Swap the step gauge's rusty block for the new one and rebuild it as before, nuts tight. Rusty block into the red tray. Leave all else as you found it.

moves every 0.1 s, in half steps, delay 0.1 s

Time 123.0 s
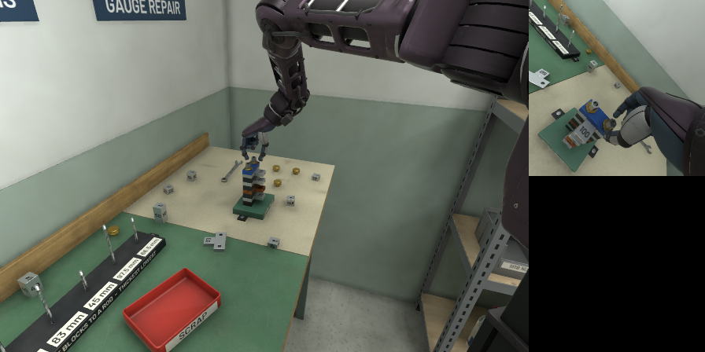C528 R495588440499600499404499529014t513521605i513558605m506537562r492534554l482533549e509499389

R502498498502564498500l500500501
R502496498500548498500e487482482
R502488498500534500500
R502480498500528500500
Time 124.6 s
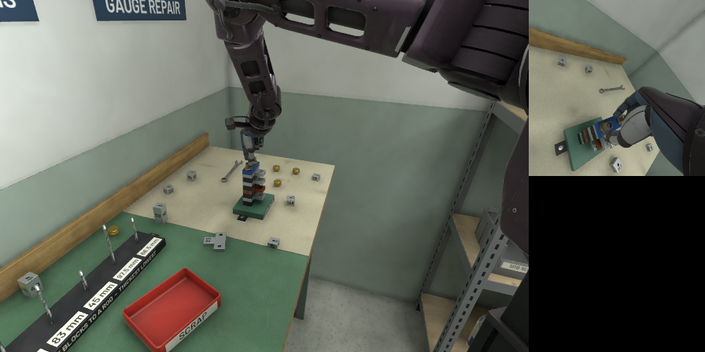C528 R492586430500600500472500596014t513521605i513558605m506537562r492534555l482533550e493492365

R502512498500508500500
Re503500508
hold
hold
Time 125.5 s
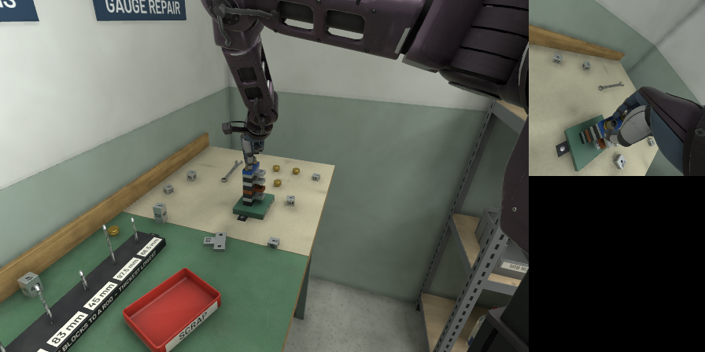C528 R492588430500600500476500597009t513524605i513555606m506537562r492534555l482533550e493493366

Rt500505500i501494500
Rt500503500i501494500
Rt500500499i501494500
Rt501511496i502490496l500500499
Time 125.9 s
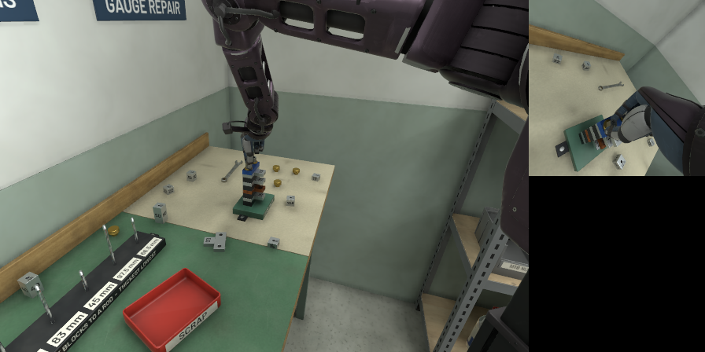C528 R492588430500600500476500597004t513527605i513550606m506537562r492534555l482533550e493493366

Rt502524490i504478489m500500497r500500498l500500498
R500500498t504534483i506470481l501500498
Rt504534483r500500498l501500498
Rm500500497r500500498l501501498
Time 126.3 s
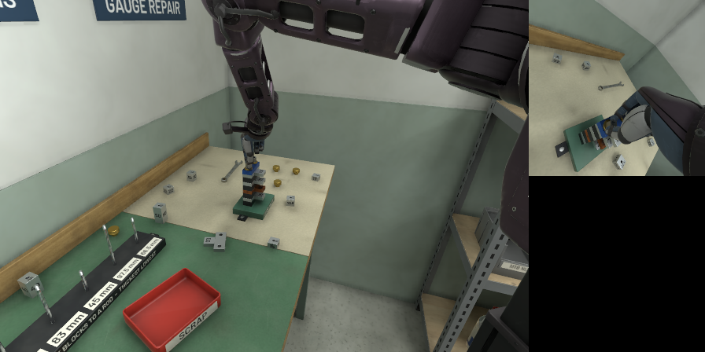C528 R492588430500600500476500597001t513528604i514547605m506537560r492534554l482533548e493493366

Rr500500498
Rm500500497r500500498l500500498
hold
Rm500500498r499500498l500500498
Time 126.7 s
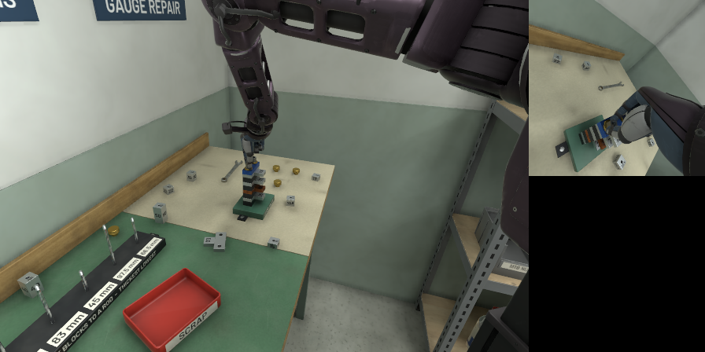C528 R492588430500600500476500597001t512528604i514547605m506537557r492534551l482534546e493493366

hold
Rt506533483m500500498r500500498l500500498
hold
R502498498500492500500m500500498r500501498l500501498
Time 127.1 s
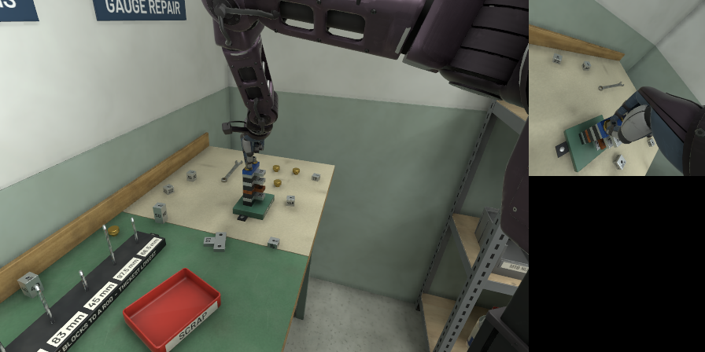C528 R492588430500600500476500597001t512528604i514547605m506537554r492534549l482534544e493493366

R502498498500482500500
R502498498500472500500
R502498498500468500500
R502498498500466500500m500501499r500501499
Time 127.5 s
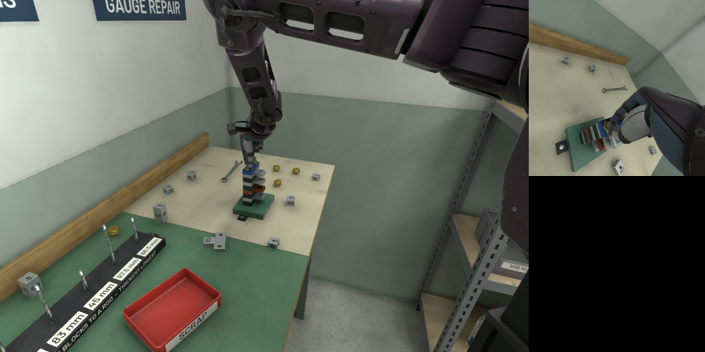C528 R492588430500600500464500593001t512528604i514547605m506537553r492535548l482535543e493493367

R502498498500464500500
R502498498500462500500e512506524
R502498498500460500500
R502498498500456500500
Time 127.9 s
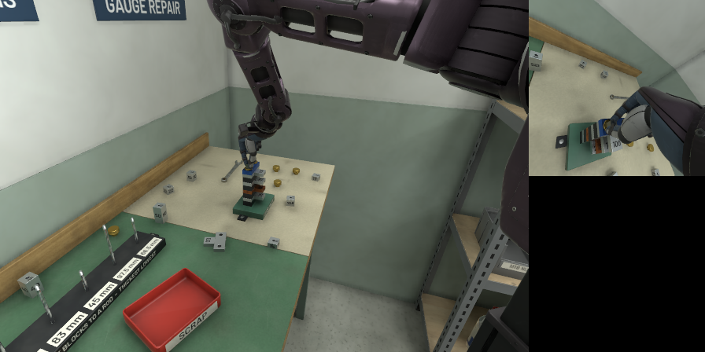C528 R492588430500600500443500582002t512528604i514547605m506538552r492536547l482535543e495494370

R502498498500452502500e517512532
R502498500500444502500
R502498500500436500500
R502498500500430500500e525518539
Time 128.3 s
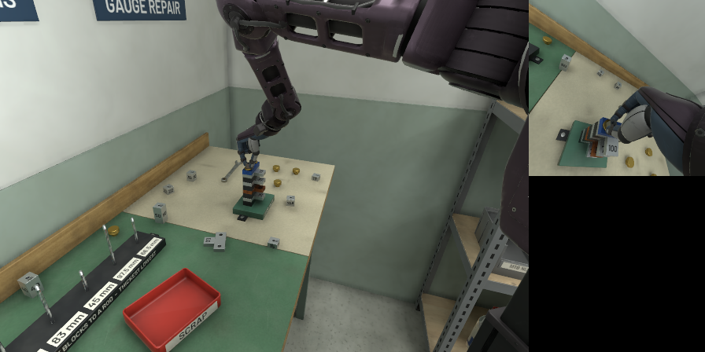C528 R492588430500600500419500559002t513528604i514547605m506538552r492536547l482535543e497496375

R502498498500430500500
R502498498500444500500
R502498498500464500500
R502498498500484500500
